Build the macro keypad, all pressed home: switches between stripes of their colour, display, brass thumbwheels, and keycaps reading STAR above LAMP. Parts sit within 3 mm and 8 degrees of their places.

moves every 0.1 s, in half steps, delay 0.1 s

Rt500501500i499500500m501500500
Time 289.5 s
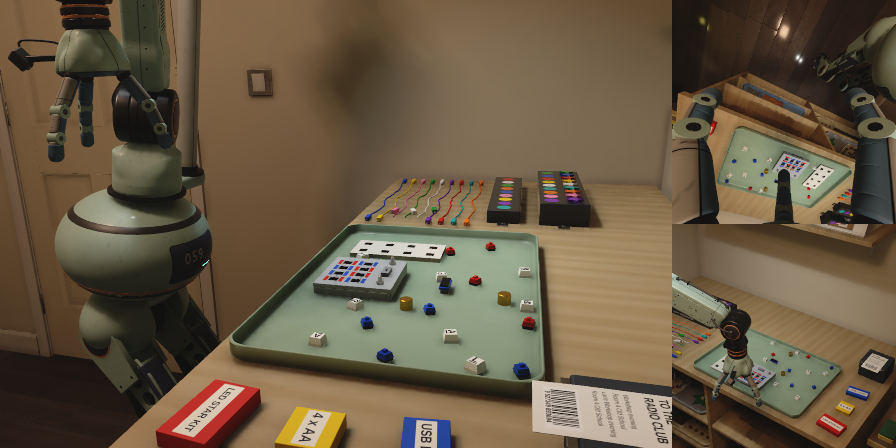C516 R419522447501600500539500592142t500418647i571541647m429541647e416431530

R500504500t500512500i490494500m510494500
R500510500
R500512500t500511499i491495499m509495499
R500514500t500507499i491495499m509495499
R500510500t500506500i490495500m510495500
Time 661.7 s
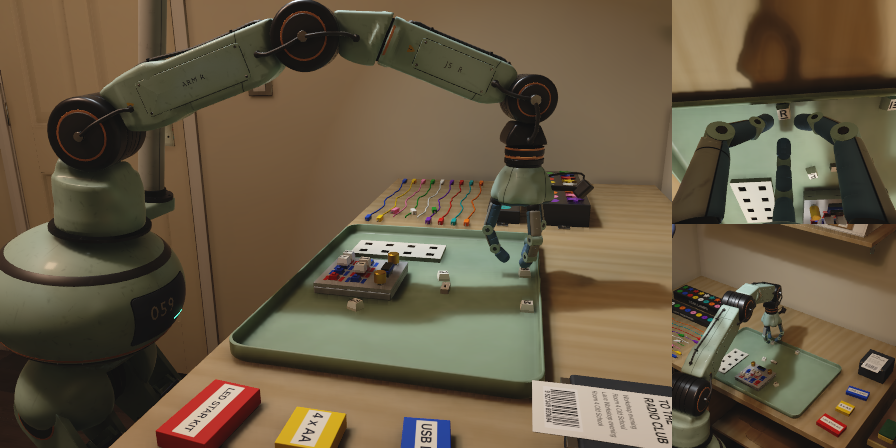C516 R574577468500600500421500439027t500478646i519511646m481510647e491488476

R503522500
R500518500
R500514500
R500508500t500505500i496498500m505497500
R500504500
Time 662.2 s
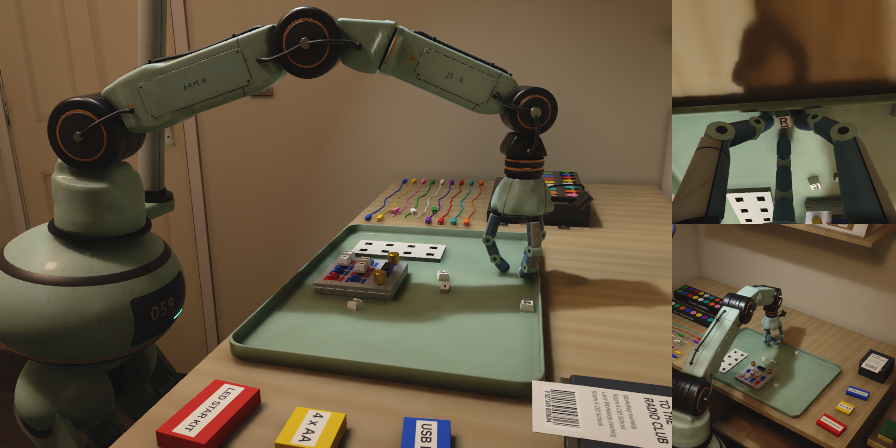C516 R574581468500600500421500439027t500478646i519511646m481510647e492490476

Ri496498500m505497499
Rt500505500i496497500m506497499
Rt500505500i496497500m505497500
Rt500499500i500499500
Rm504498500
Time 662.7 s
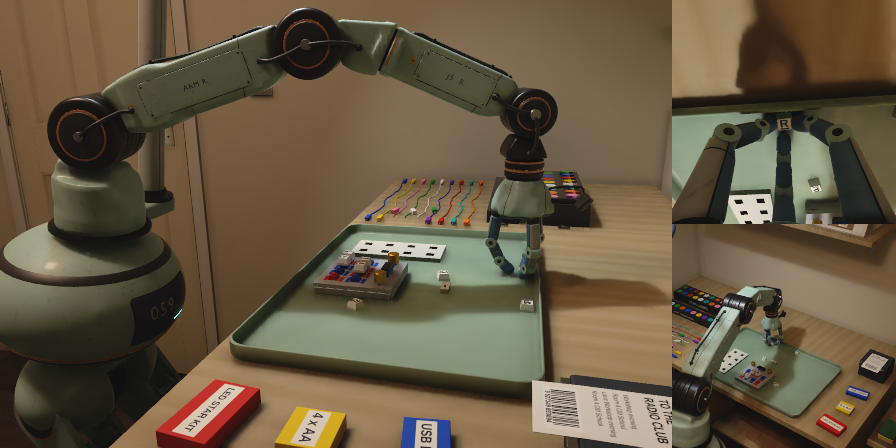C516 R574582468500600500421500439015t500484647i515509647m488507647e492490476

R500502500t500499499m505497499
Rm505497500
Rm505498500
Rt500502499i496498498m502499498
Rt500506498i492495496m505497496
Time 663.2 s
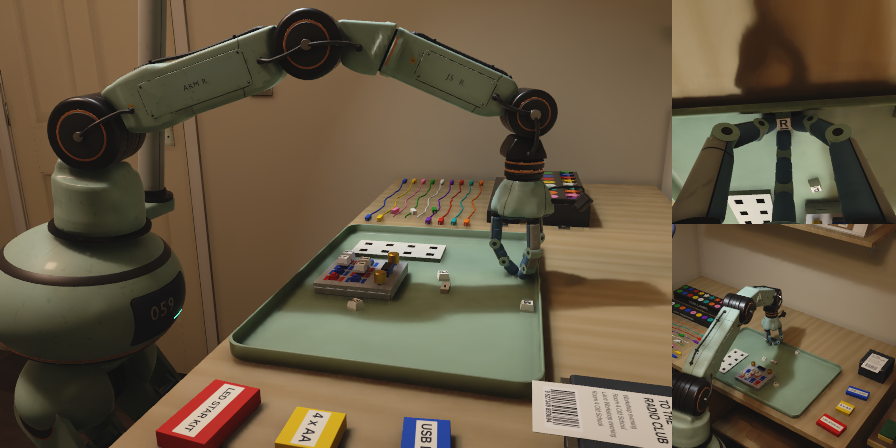C516 R574582468500600500421500439012t500482646i515509647m494503647e492491476

hold
Rt500505499i495496498m503498498
Rt500503499i497497499m502499499
R500494500
R500490500i497496498
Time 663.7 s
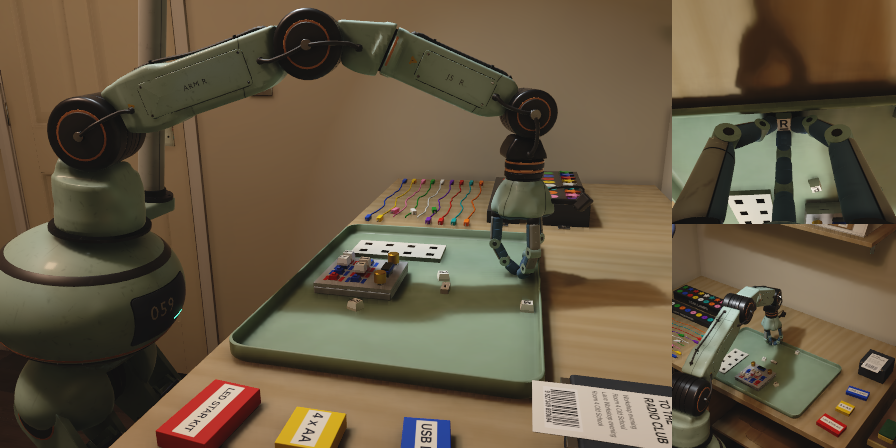C516 R574582468500600500421500439009t500484647i513509646m495502645e492491476

R494492501
R487498503
R478500505
R472500506
R473500504
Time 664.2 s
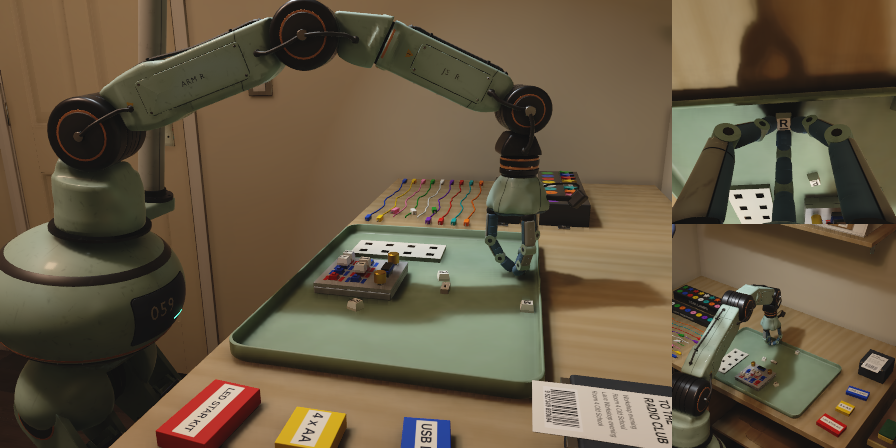C516 R571581469500600500421500439009t500483647i513508646m495502645e491486476

R482500503
R493504502t500504498m501500499
R499510502t500503499i497497499
R500508500t500501500i499499500m501500500
Rt500499500i501500500m499500500
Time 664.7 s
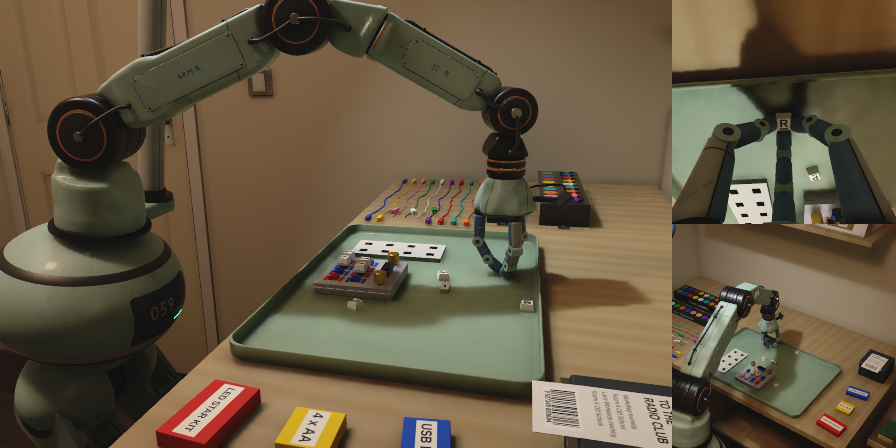C516 R567582470500600500421500439009t500484646i513509646m495503645e489482476

Rt500496500i503501500m497501500
Rt500495500i505502500m495502500
Rt500491500i508504500m486508501
Rt500496500i505502500m487508501
hold
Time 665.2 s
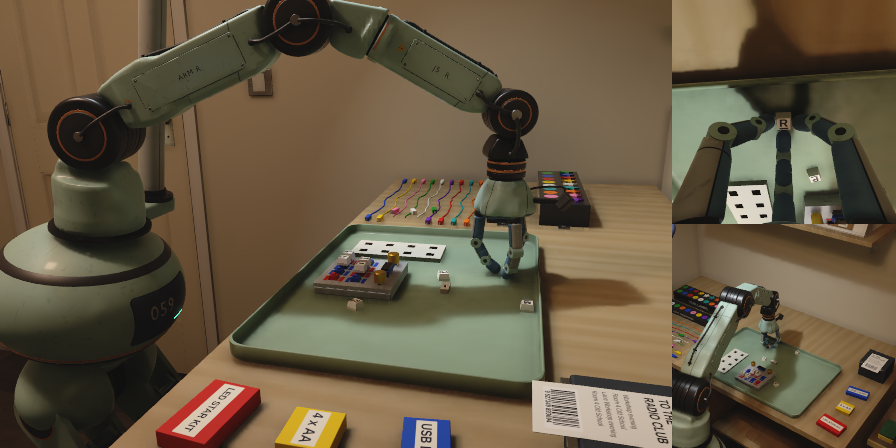C516 R567582470500600500421500439020t500478647i518511647m490505646e489482476

R500496500
R500482500t500501500
R500470500500502500500i499500500m501500500
R503472500500512500500t500504498i495497498m505497498
R506480499500524500500t500501500i499500500m499500500
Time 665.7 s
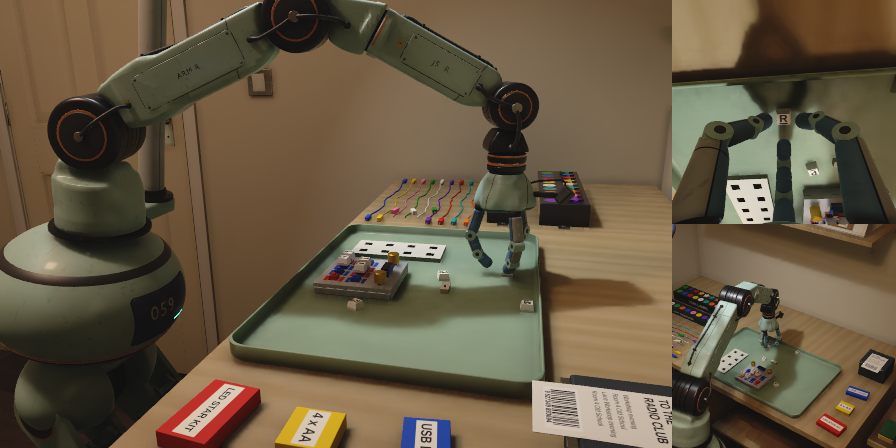C516 R567579470500600500420500440031t500476647i521512647m480511646e488480476

R508494499500534500500t500504499i496498499m503498499
R510502498500540500500t500504499i495497498m504498498
R507504498500534500500t500500501i501500501m499501501
R504502498498522499500t500498501
R503502500500510500500
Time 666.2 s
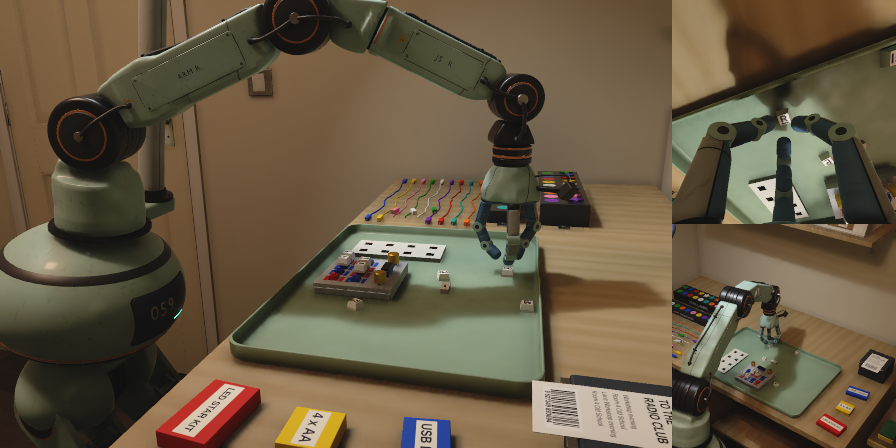C516 R569576469500600500406500466021t500481646i515509645m484509645e489482476

hold
R500500500500500500500
hold
hold
hold
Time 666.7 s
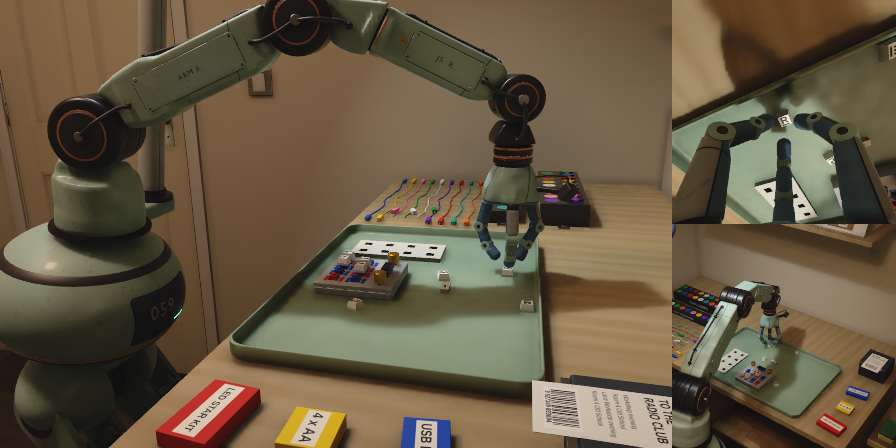C516 R569577469500600500405500470027t500478647i519511647m481511646e489482476

R500498500
R500496500500496500500
R500498500500482500500
R500498500500466500500
R500500500500442500500
R500500500500422500500
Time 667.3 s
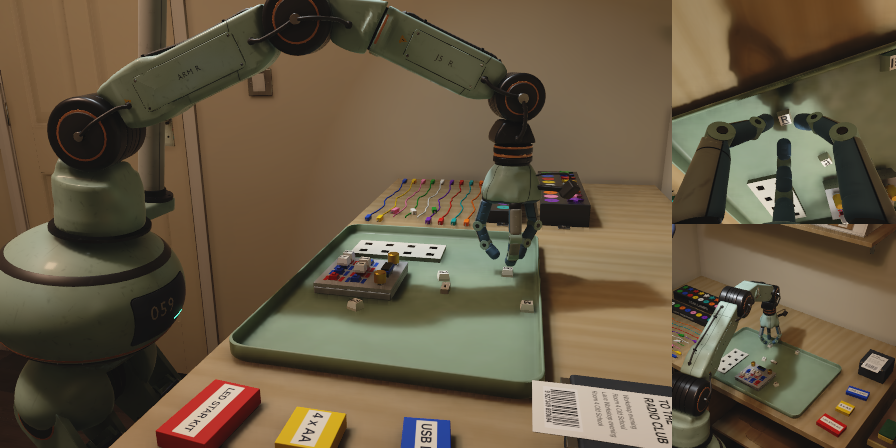C516 R569576469500600500410500457027t500478647i519511647m481511646e489482476

R500500500500412500500
R499500502500406500500
R499500502499404502500
R500500500499402502500
R500500500500404500500
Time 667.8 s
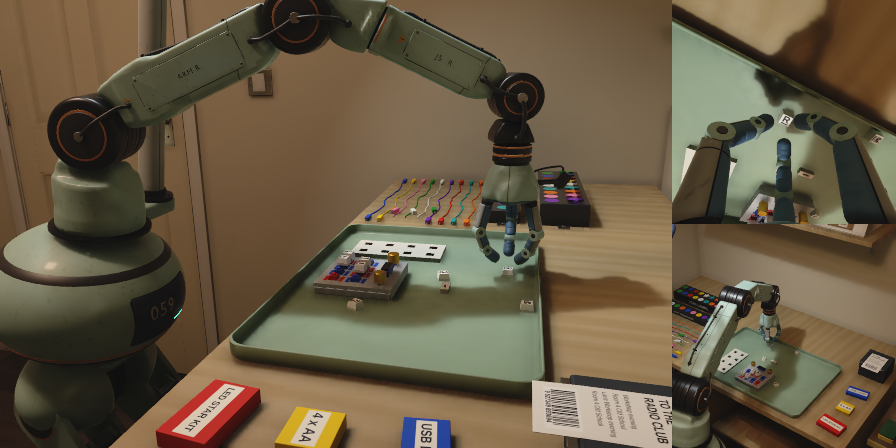C516 R569576470500600500471500404027t500478647i519511647m481511646e489481477

R500500500502404501500
R500502500502414501500
R500504500500426500500
R500504500500446500500
R500502500500468500500
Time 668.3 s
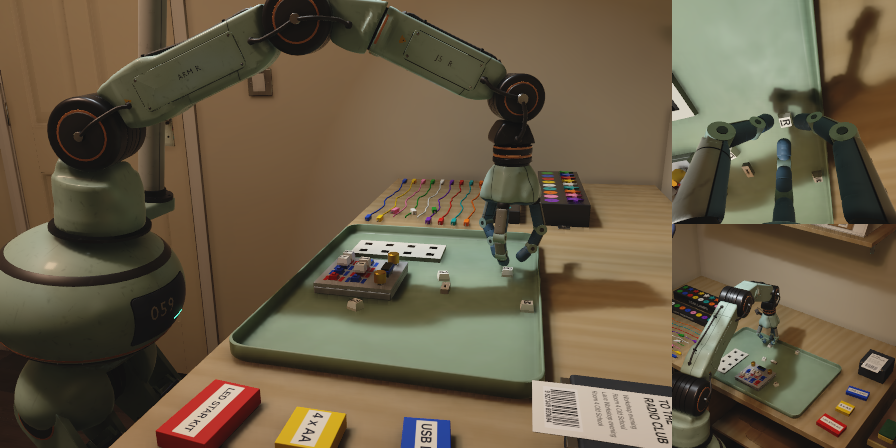C516 R569576470500600500552500415027t500478647i519511647m481511646e489482476

R500502500500486500500
hold
hold
hold
hold
R501508498
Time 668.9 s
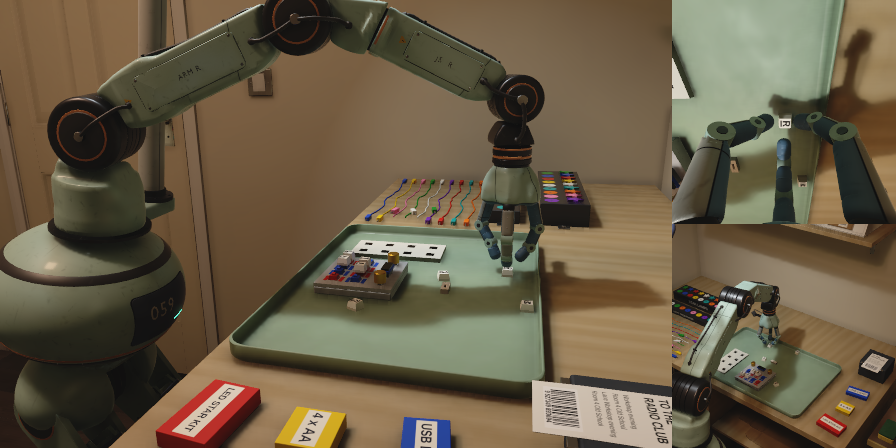C516 R569577470500600500564500423027t500478647i519511647m481511646e489482476

R501518498
R501522498
R501518498
R501512498
R500508500t500505500i495497500m504498500
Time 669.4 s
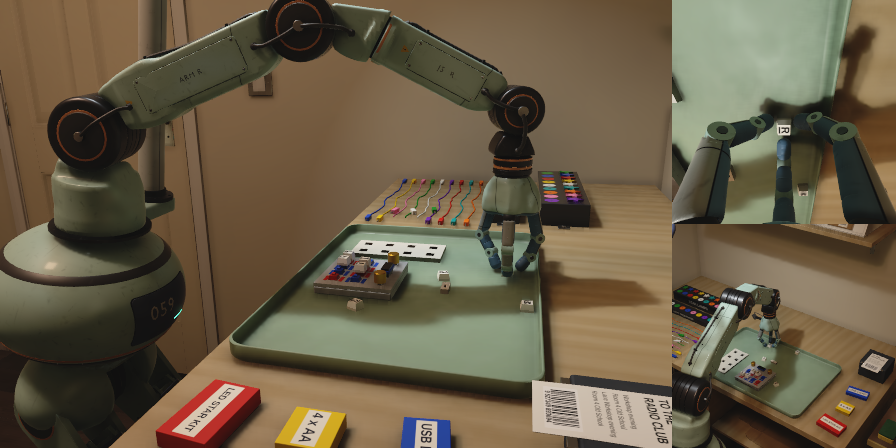C516 R570581469500600500564500423027t500478647i519511647m481511646e490484476

hold
R500502500t500505500i495497500m504498500
Rt500505500i495497500m504497500
Rt500501500i497498500m504497500
Ri499500499m502499500
Rt500504498i494497497m504498498
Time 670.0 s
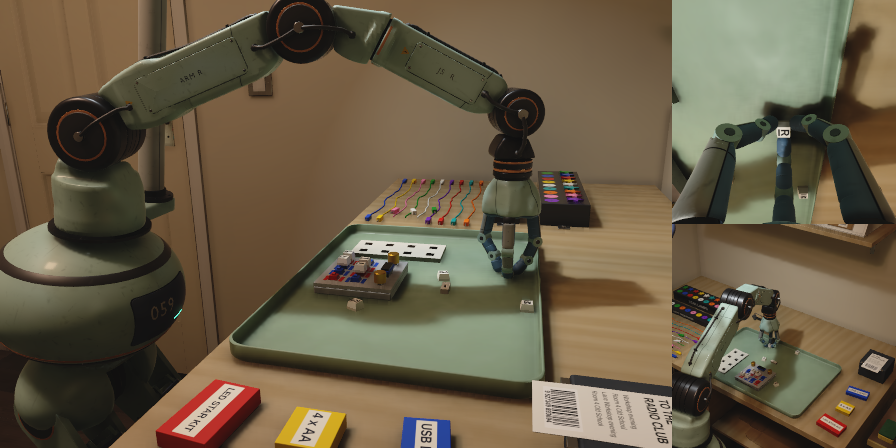C516 R570582469500600500564500423017t500483647i514508648m486508647e490485476

Rt500507497i491495495m507496496
Ri492496496m505497496
Rt500505498i494496497m504498498
hold
R500494500t500504498
R500484500
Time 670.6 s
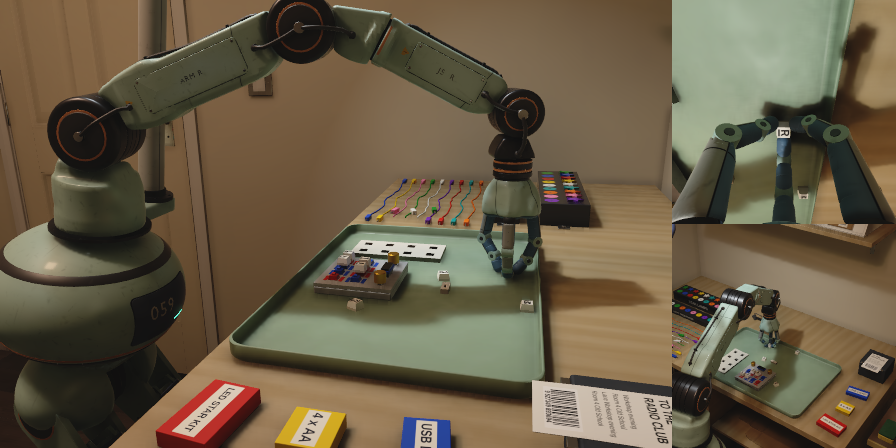C516 R570582469500600500564500423016t500484647i513508647m486508646e490485476

R497462500
R493444499
R475448495t500505498i495495497m505497497
R452466489
R423482484i494495497
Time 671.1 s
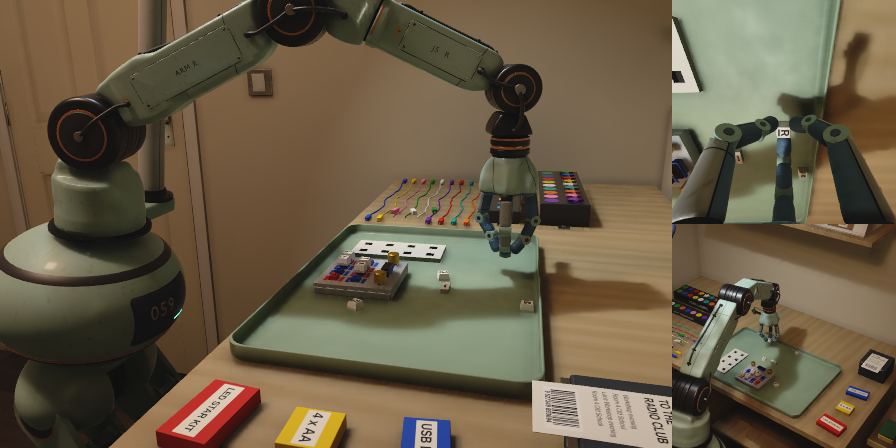C516 R567572469500600500564500423016t500484647i513508647m486508646e486477476

R396494479
R378498475m505497498
R368500472t500506497i493495496m506497497
R365500472500498503500
R367500474
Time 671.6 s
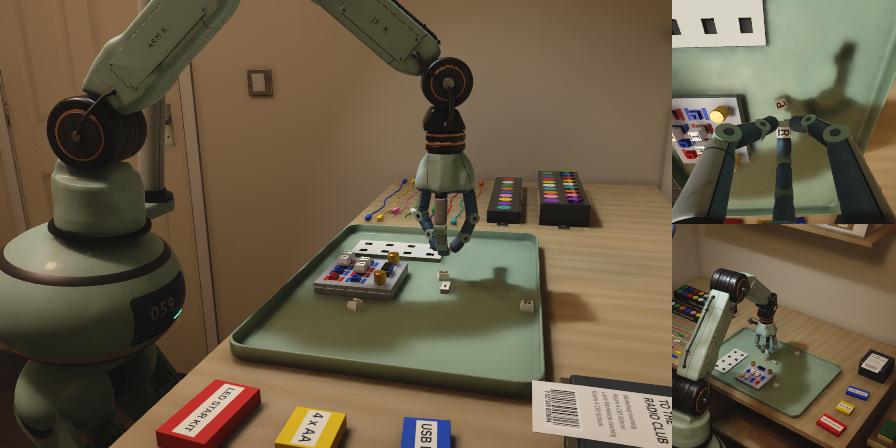C516 R538570463501600500564499423015t500484647i514507647m486508646e469454473

R380502477t500506498
R397504480
R429504486
R458504491
R481504495
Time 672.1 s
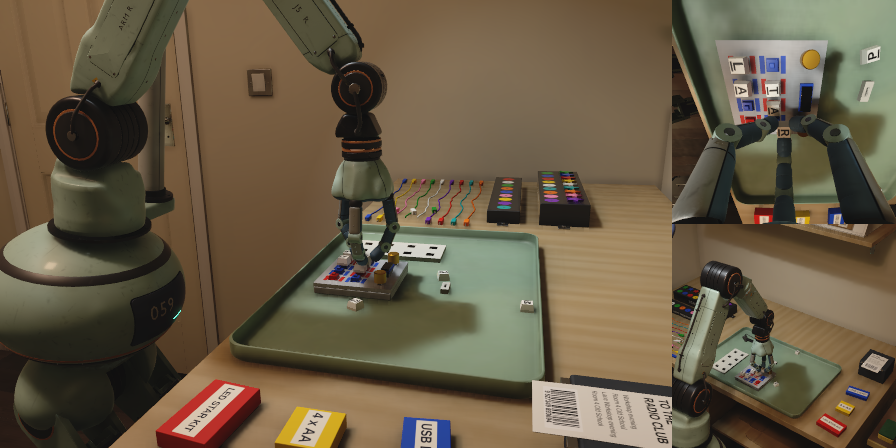C516 R508570458501600500565499424015t500484647i514507647m487508646e453442472

hold
R500500500
hold
hold
R502510501t500509496i490493494m508494496
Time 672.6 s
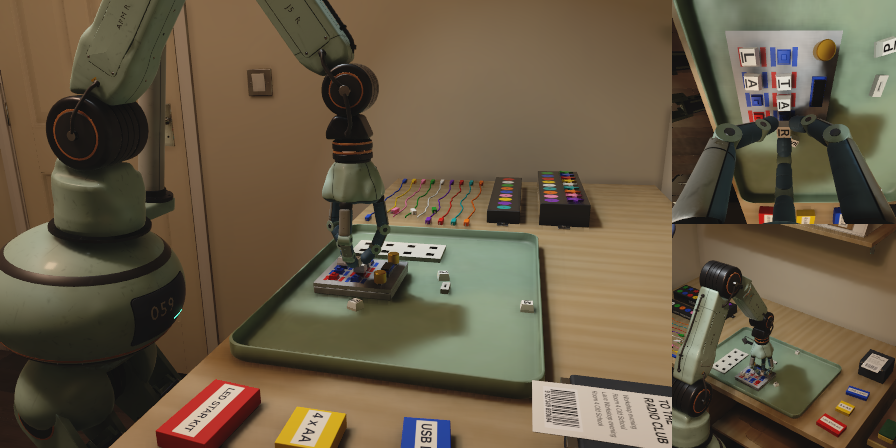C516 R506570457500600500565500424015t500484647i514507647m487508646e452441471

R500520500i489492494m509494496
R500518500
R500512500
R500510500t500510495
R500508500t500507497i492494496m507496497
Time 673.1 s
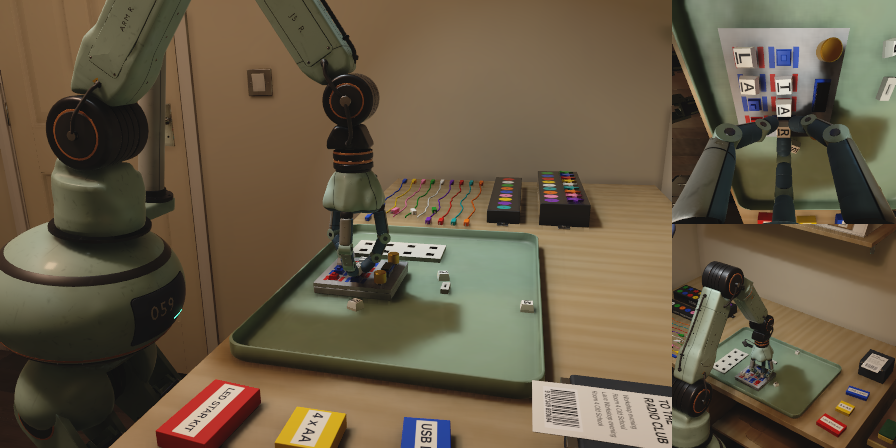C516 R506574457500600500565500424014t500484647i513507647m487508646e454443471

Rt500502499i497498499m502499499
Rt500499500i501500500m499500500
Rt500497500i503501500m497501500
Rt500495500i504502500m496502500
hold
Rm498501500
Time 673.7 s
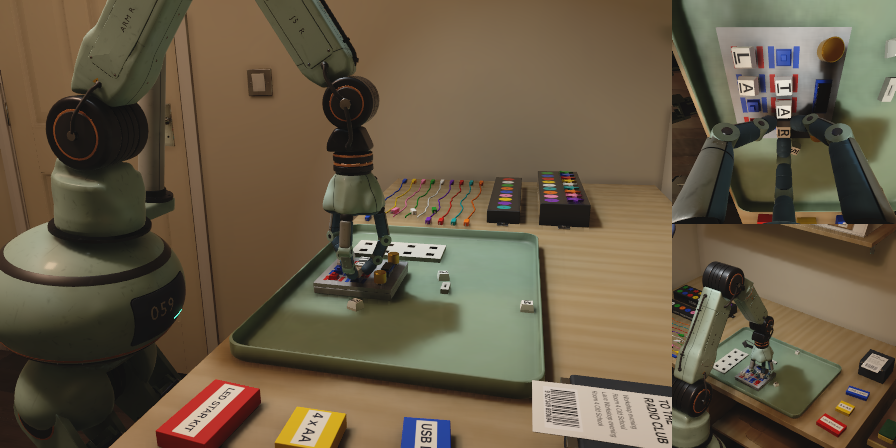C516 R506575457500600500565500424020t500481647i516509647m484509646e455443471

Ri502501500m499501500
hold
R500496500
R500492500
R498484499m499500500
R498478499t500505500i494497499m504498500
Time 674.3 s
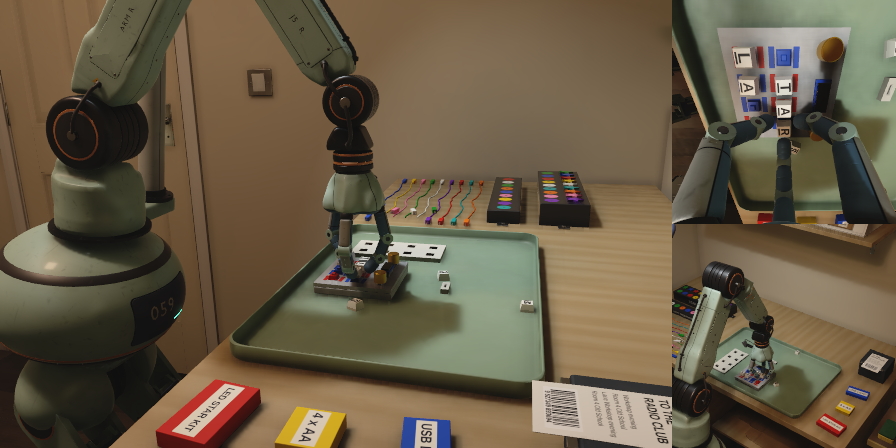C516 R506574457500600500565500424026t500478647i519510647m482510646e454443471

R500484500
R501490498t500506500m504498500
Rt500506500i496498500m504497500
Rt500505500i496498500m504497500
R500506500t500505500i496498500m504497500
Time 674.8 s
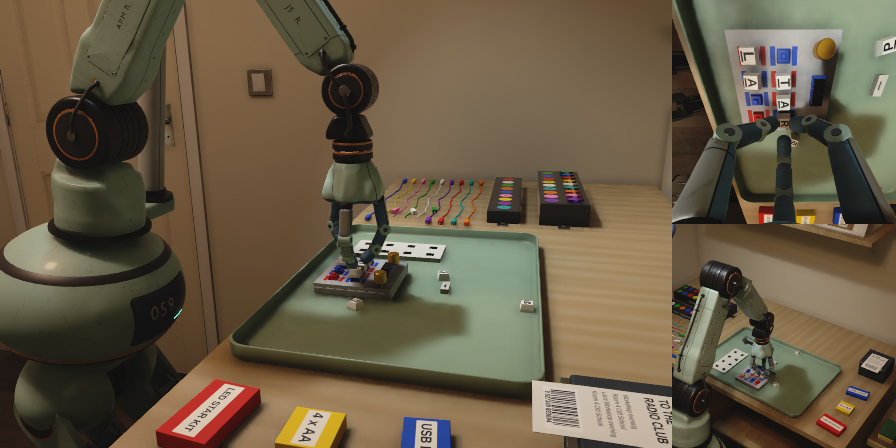C516 R506570457500600500565500424014t500485647i513507646m486508647e452441471

R500510500t500506500i496498500m505498500
R500510500t500505500i496498500m505498500
R500510500t500506500i496498500m505498500
R500512500t500501499i496498500m505497500
R500516500t500501499i496498500m501499499
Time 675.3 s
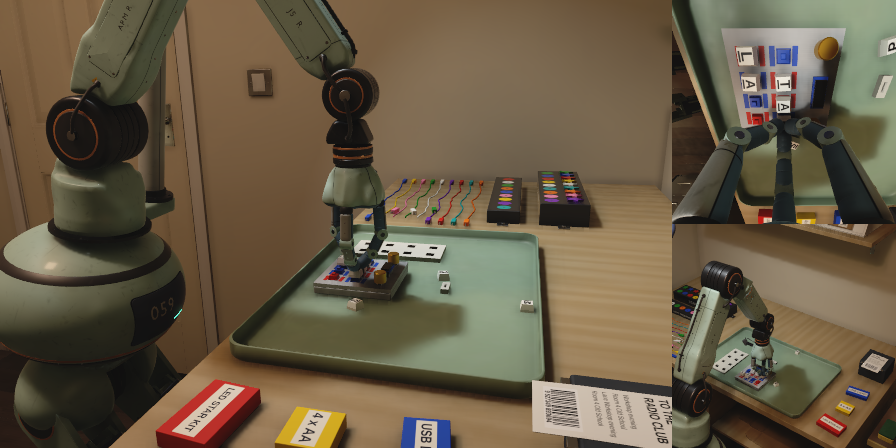C516 R506572457500600500565500424002t500491648i508505646m492505647e453442471

R498520499t500505498i498498499m504498498
R497524500t500509496i494497496m508496495
Rt500512495i490495494m512494493
Rt500512494i490494494m513492492
hold
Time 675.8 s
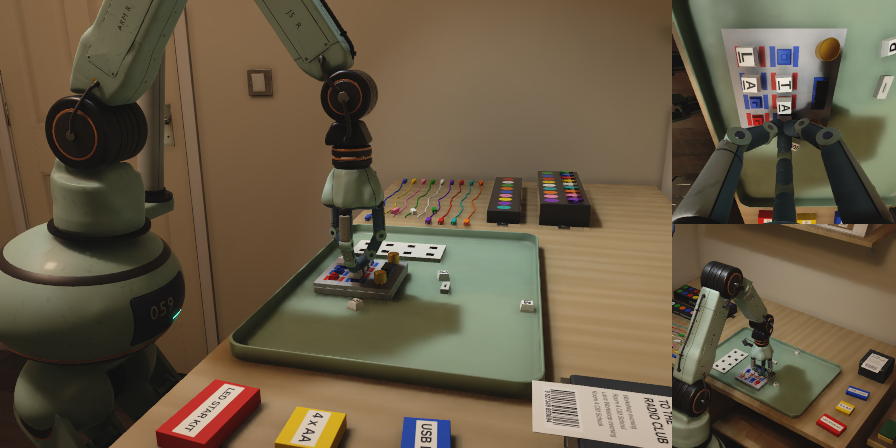C516 R506572457500600500565500424000t500492647i505504645m492506647e453442471

hold
R501504498
R503490497t500511495
R515488494500502500500t500505497i497498497m507494495
R529492490500506500500t500494499i507504500m496502499
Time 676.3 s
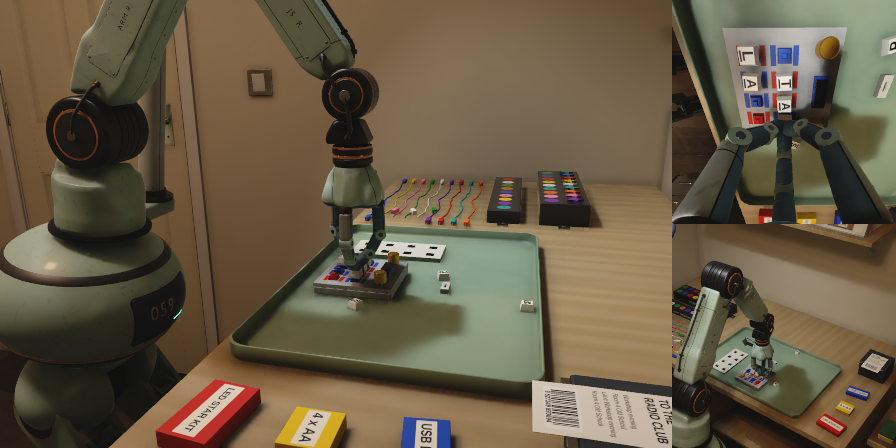C516 R506571457500600500564500424000t500493647i505503645m494504646e453442471

R552498481500512500500t500486500i513507501m488506500
R575500471500518500500t500486500i513507502m488507501
R597500463500522500500
R608500459498524499500
R611500459498524499500m498501500
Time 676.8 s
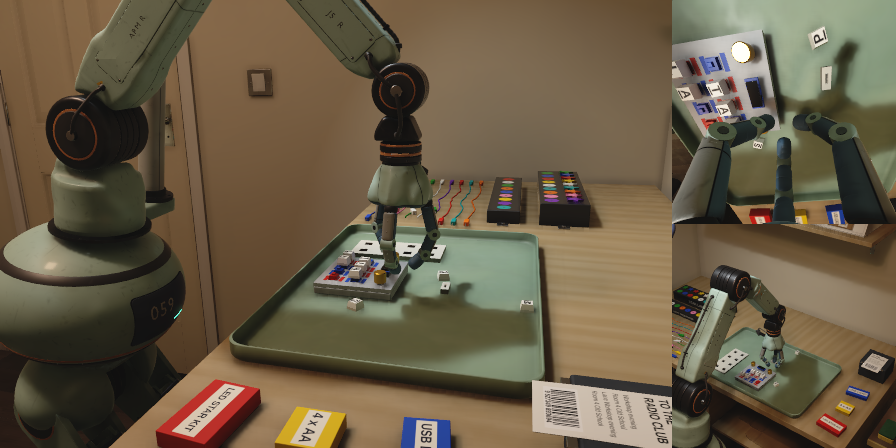C516 R526571449499600500552501415026t500479646i518510647m482511647e462449468

R611502459500524497500
R614502459500526497500
R611504459498524499500
R600514463498522499500
R585524469500520497500
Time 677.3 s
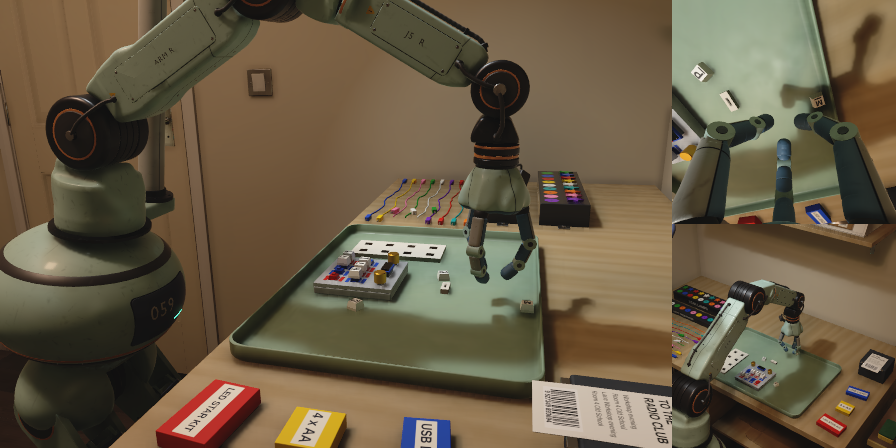C516 R556571438499600500531501405028t500478646i519511647m481511647e480470462

R560526477500514497500
R535522485498508499500
R516512493
hold
hold
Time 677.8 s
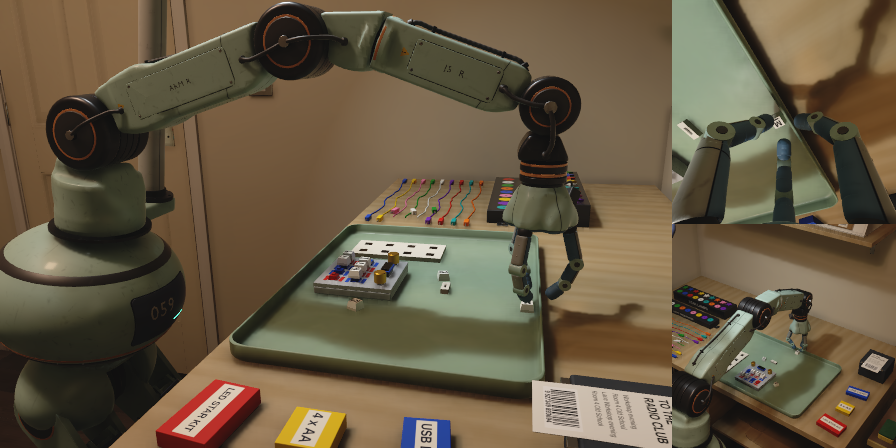C516 R568577433499600500522500402028t500478646i519511647m481511647e489490459

hold
hold
R500510503
R502520504501500498500
R500522503
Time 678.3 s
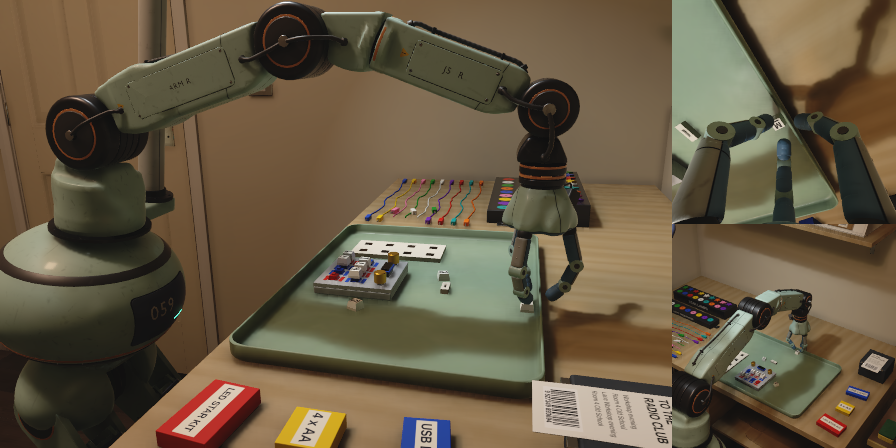C516 R568578433500600500522500402028t500478646i519511647m481511647e489490459

R500520500
R500514500
R500508500t500505500i495497500m504497500
hold
Rt500505500m504498500
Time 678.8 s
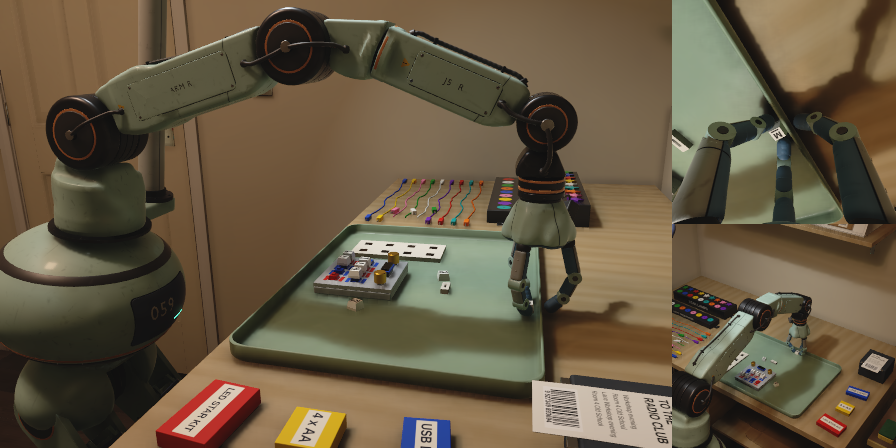C516 R568582434500600500522500402024t500480647i518510647m482510647e489492459

Rt500505500i495497500m505498500
Rt500503500i495497500m505498500
Rt500501500i497499499m502499499
Rt500504498i494497496m506496496
Rt500505497i493496495m506495495
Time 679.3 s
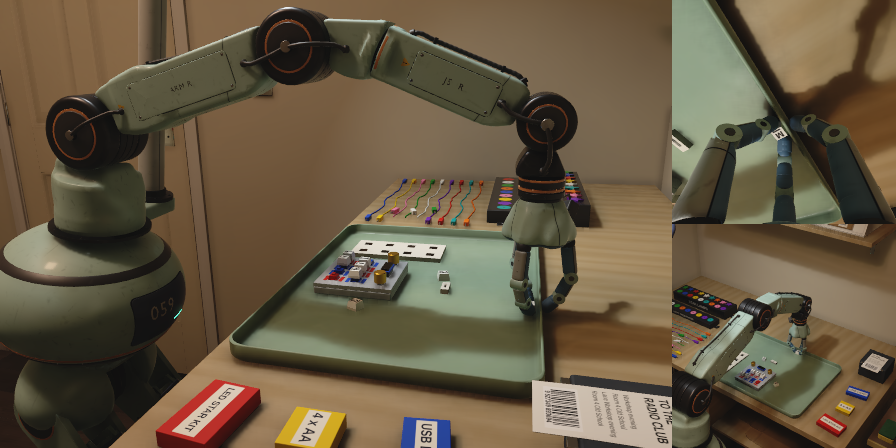C516 R568582434500600500522500402017t500484647i514508648m486509647e489492459

Ri494497496m504495497
R499500502i494497497
Rm503494498
R499494502i494496497
R497490500
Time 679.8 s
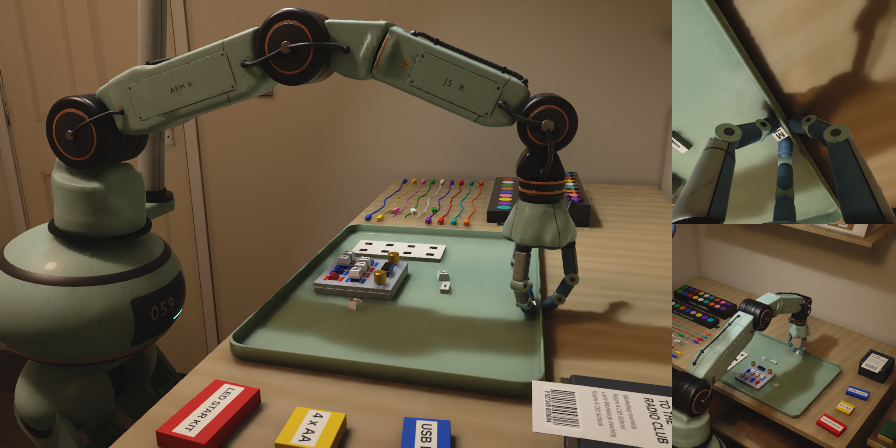C516 R568582434500600500522500402015t500485646i513508646m487509646e489492459

R497484500
R497478500
R499476502
R499476502
R498478499
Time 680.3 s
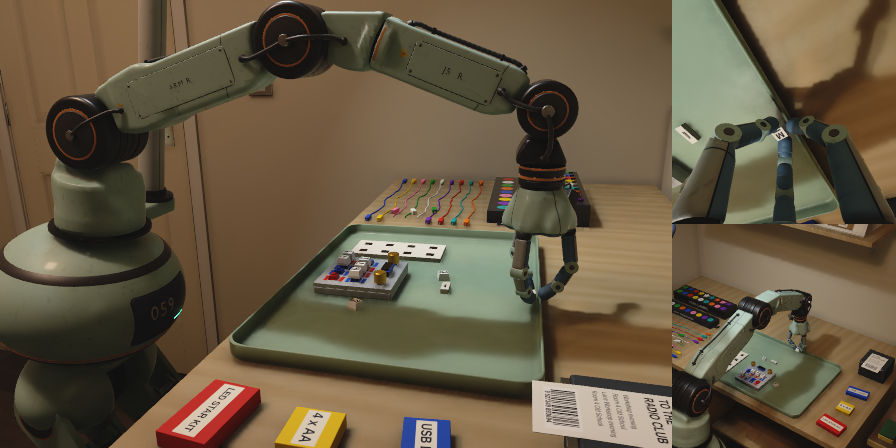C516 R568577434500600500522500402012t500485646i510505645m487509646e489490459

R496480499i499500500m503494498
R485488503t500503499i502501501m501495499
R471498507
R457514511
R449530512
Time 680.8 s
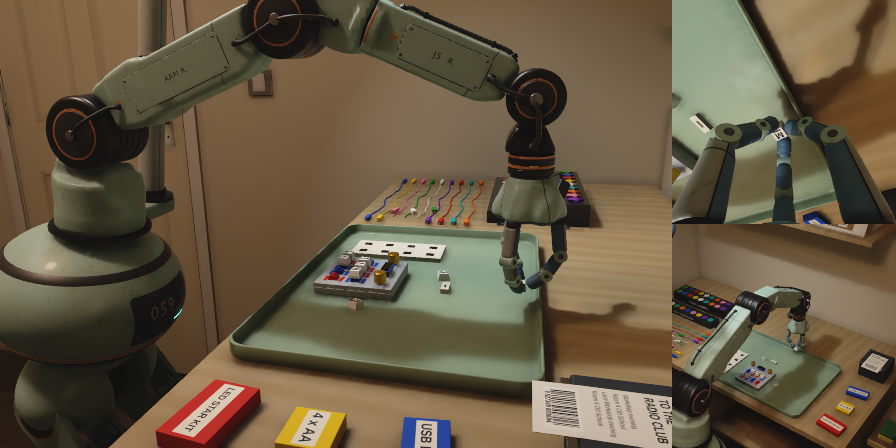C516 R563574435500600500522500402012t500484646i509505644m485508647e486483459

R458532510
R474526507
R486520504
R497512500t500502499m502497499
R500506500t500501500m501499500
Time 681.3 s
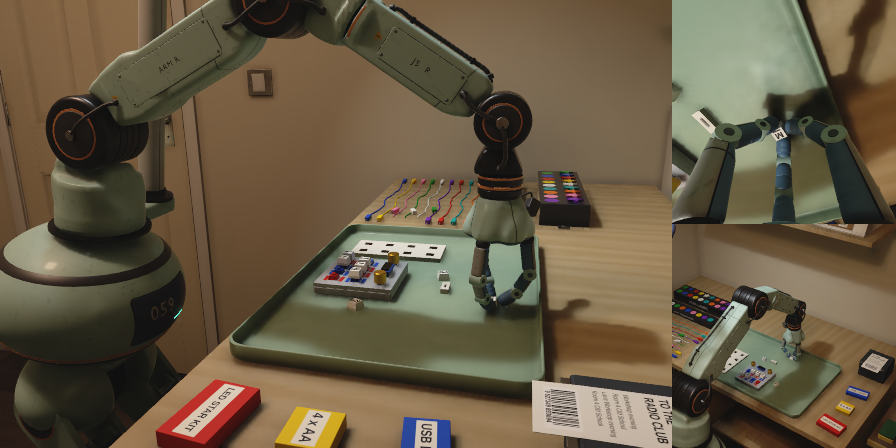C516 R555581437500600500522500402013t500484646i509505644m485508647e483476460

Rt500499500i501501500m499501500
Rt500497500i503502500m497502500
Rt500495499i505503500m495502499
Rt500493500i508505502m494503500
Rt500495500i508505502m497502500
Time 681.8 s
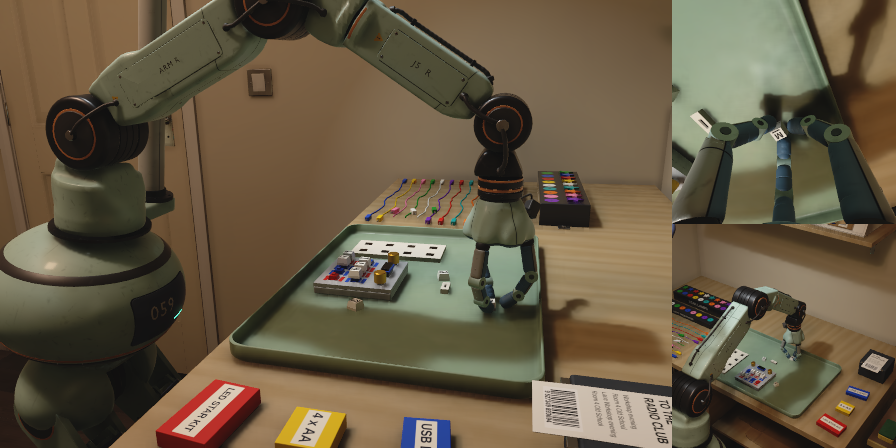C516 R555582437500600500522500402020t500480646i512507644m482510646e483477460

hold
R500498500i504502501
R500482500
R500468500500496500500i499500500m501499500
R500472500500484500500t500504499i495497498m505497498
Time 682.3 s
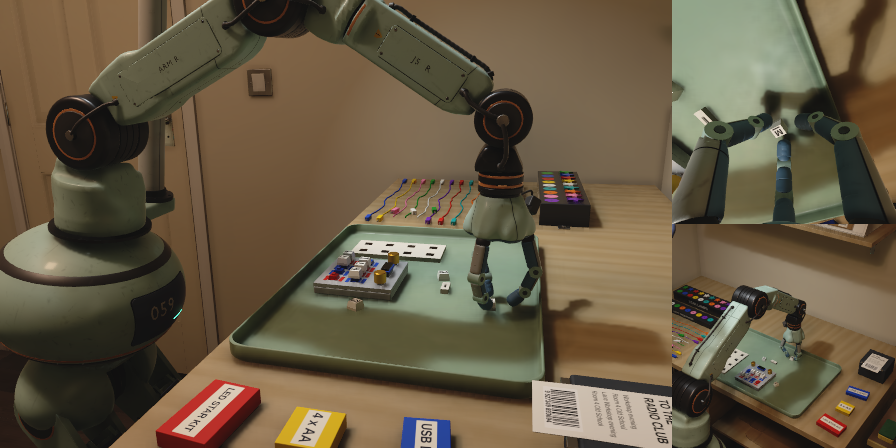C516 R555579437500600500522500402030t500476646i520511647m480512647e483476460

R499482502500470500500t500500501i499500500m501500500
R497492500500452500500t500503499i496498498m504498498
R496498502500434500500t500500501i502501501m499501501
R496500502500424500500
R496500502500422500500m498501501
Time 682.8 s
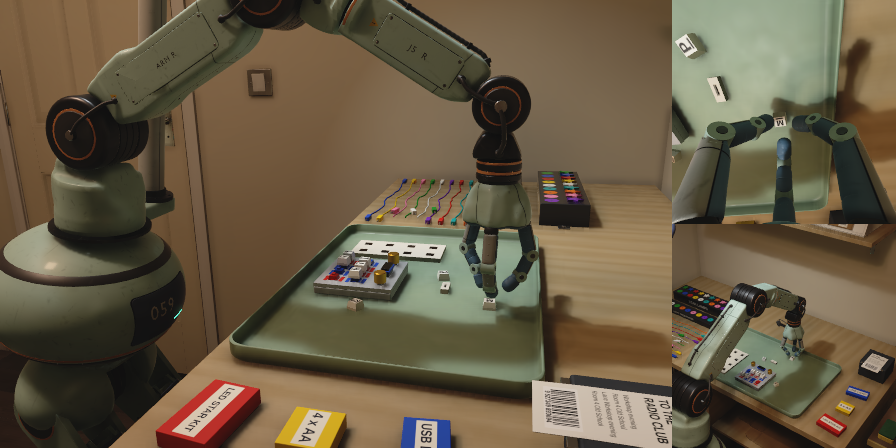C516 R555576437500600500561500421025t500479646i517510646m482510646e481473461

R497502500500426500500
R497502500500436500500
R497504500500456500500
R497502500500474500500
R499502502499486502500
